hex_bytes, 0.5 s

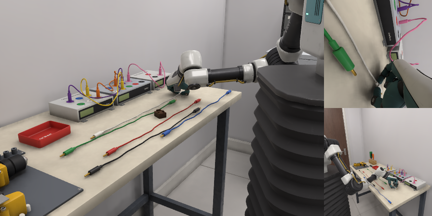R 78 389 1277, 35 79 51, -82 0 57, 1, tips 18 34 106, 18 57 107, 7 43 69, -10 41 61, -21 39 56. Base. Camera 390, 0 33 94, 100 1 0

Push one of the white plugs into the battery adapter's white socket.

7F78057E9800800800FEB80C8427E28137C17DE80180E7D080280B7E67F780E7E4800800800
